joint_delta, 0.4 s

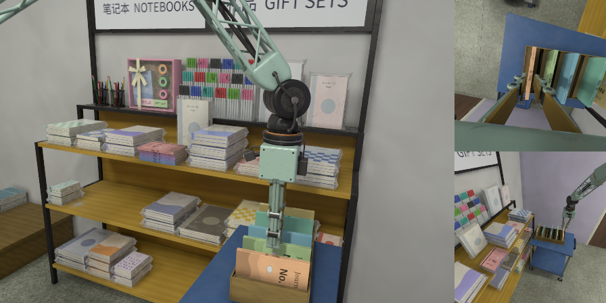R joints 8 50 89 0 40 27, 889 -121 191, 0 0 -100, 57 82 0, 21. Torso joints 153. Base. Camera 542 -752 590, 31 91 -26, 95 -31 4

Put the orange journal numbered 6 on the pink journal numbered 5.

R498506503498489502500 B500500500
